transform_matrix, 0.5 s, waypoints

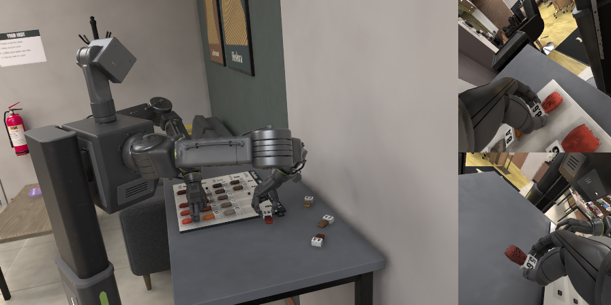R 383 -292 51, 0 0 -100, -77 63 0, 22, tips 13 22 104, 20 56 105, 5 56 105, -8 34 49, -18 34 44. L 257 -73 16, 0 0 -100, 53 85 0, 22, tips 14 -20 104, 19 -55 105, 5 -54 105, -8 -36 47, -18 -35 42. Base. Camera -353 -1023 602, 61 73 -31, 74 -66 -11
right matrix: -0.632 -0.775 -0.001 0.383 -0.775 0.632 -0.001 -0.292 0.001 0.000 -1.000 0.051; gripper: 0.022; thumb: 0.013 0.022 0.104; index: 0.020 0.056 0.105; middle: 0.005 0.056 0.105; ring: -0.008 0.034 0.049; little: -0.018 0.034 0.044
left matrix: -0.849 0.528 -0.002 0.257 0.528 0.849 -0.001 -0.073 0.002 -0.002 -1.000 0.016; gripper: 0.022; thumb: 0.014 -0.020 0.104; index: 0.019 -0.055 0.105; middle: 0.005 -0.054 0.105; ring: -0.008 -0.036 0.047; little: -0.018 -0.035 0.042
base: 0.000 0.000 0.000

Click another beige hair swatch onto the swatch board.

right matrix: -0.748 -0.663 -0.003 0.379 -0.663 0.748 0.000 -0.249 0.003 0.002 -1.000 0.050; gripper: 0.008; thumb: 0.015 0.045 0.096; index: 0.018 0.044 0.101; middle: 0.005 0.044 0.100; ring: -0.008 0.035 0.047; little: -0.018 0.034 0.043
left matrix: -0.845 0.535 0.003 0.258 0.536 0.845 0.000 -0.072 -0.003 0.002 -1.000 0.024; gripper: 0.028; thumb: 0.014 -0.017 0.104; index: 0.020 -0.059 0.105; middle: 0.005 -0.058 0.105; ring: -0.009 -0.036 0.047; little: -0.018 -0.034 0.043
